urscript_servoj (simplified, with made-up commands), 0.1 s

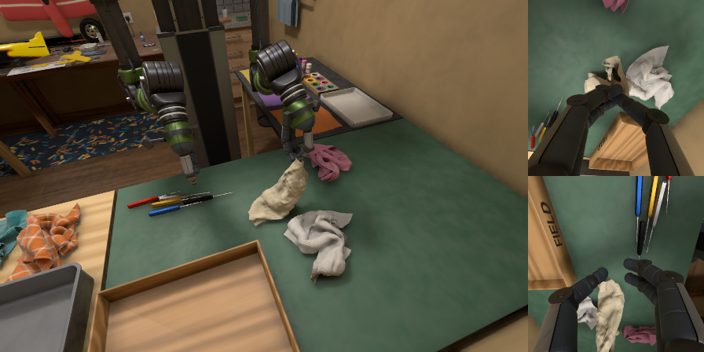R joints -19 -1 123 -13 -79 -164, 493 -112 173, 7 0 -100, -100 0 -7, 22, tips 0 -20 146, 12 19 146, -12 19 146. L joints -12 4 119 -23 -81 -150, 540 167 189, 13 0 -99, 92 37 12, 0, tips 0 3 144, 12 0 145, -12 -6 148. Torso joints 658. Base. Camera 985 -63 600, -69 21 -70, 32 95 -4
right: servoj([-0.3253, -0.0197, 2.1434, -0.2296, -1.3809, -2.8603])
right: rq_move(211)
right: set_thumb([0.000, -0.020, 0.146])
right: set_index([0.012, 0.019, 0.146])
right: set_middle([-0.012, 0.019, 0.146])
left: servoj([-0.2159, 0.0720, 2.0746, -0.3973, -1.4160, -2.6139])
left: rq_move(255)
left: set_thumb([0.000, 0.003, 0.144])
left: set_index([0.012, 0.000, 0.145])
left: set_middle([-0.012, -0.006, 0.148])
set_torso([0.658])
set_base([0.000, 0.000, 0.0000])

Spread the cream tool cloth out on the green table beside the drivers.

right: servoj([-0.3392, -0.0123, 2.1023, -0.2327, -1.3768, -2.8422])
right: set_thumb([0.000, -0.020, 0.145])
right: set_index([0.012, 0.019, 0.147])
left: servoj([-0.1190, 0.0474, 2.0013, -0.3510, -1.3642, -2.6458])
left: rq_move(254)
left: set_thumb([0.000, -0.021, 0.128])
left: set_index([0.012, 0.016, 0.136])
left: set_middle([-0.012, 0.019, 0.134])
set_base([0.000, 0.000, 0.0002])
